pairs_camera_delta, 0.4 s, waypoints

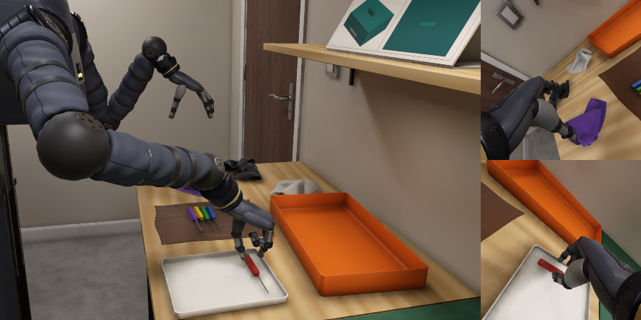R 26 198 1006, -2 96 29, 96 -6 27, 12, tips 15 28 124, 16 66 126, 7 43 74, -10 40 66, -21 39 60. L -151 -140 1445, -2 96 28, -98 4 -20, 96, tips 15 12 123, 21 -106 124, 4 -106 125, -13 -107 122, -28 -104 102. Base. Camera 520, 2 -96 -28

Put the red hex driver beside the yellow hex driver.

R: position x=-1 y=+26 z=+8 rotation rx=+0.0 ry=+0.2 rz=+0.0 grip=+1 thumb thumb_x=+0 thumb_y=+0 thumb_z=+0 index index_x=-1 index_y=-1 index_z=+0 middle middle_x=+0 middle_y=+0 middle_z=-1 ring ring_x=+0 ring_y=+0 ring_z=+0 little little_x=+0 little_y=+0 little_z=+0 | L: position x=+0 y=+0 z=+0 | base forward=+0 left=+0 turn_left=+0.0
